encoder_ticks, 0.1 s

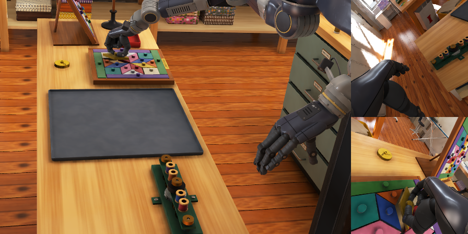R joints 70 89 -117 51 80 -34 41, 532 -662 39, 4 -4 -100, 71 -70 6, 3, tips 18 34 106, 19 58 108, 6 44 65, -10 41 59, -22 41 53. L joints -94 -66 142 127 79 -112 21, 335 347 252, 0 0 -100, -100 0 0, 96, tips 15 12 123, 21 -106 124, 4 -106 125, -13 -107 122, -28 -104 102. Torso joints 549. Base. Camera 812 1149 827, -25 -84 -49, -97 23 10
2846,3061,721,2631,2958,1664,2509,3,18,34,106,19,58,108,6,44,65,-10,41,59,-22,41,53,974,1292,3667,3488,2951,774,2285,96,15,12,123,21,-106,124,4,-106,125,-13,-107,122,-28,-104,102,549,0,0,2048

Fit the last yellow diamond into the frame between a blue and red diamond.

2848,3057,711,2640,2934,1674,2543,0,18,37,105,19,54,107,6,44,66,-11,42,59,-21,40,54,974,1292,3667,3488,2951,774,2285,96,15,12,123,21,-106,124,4,-106,125,-13,-107,122,-28,-104,102,549,0,0,2048
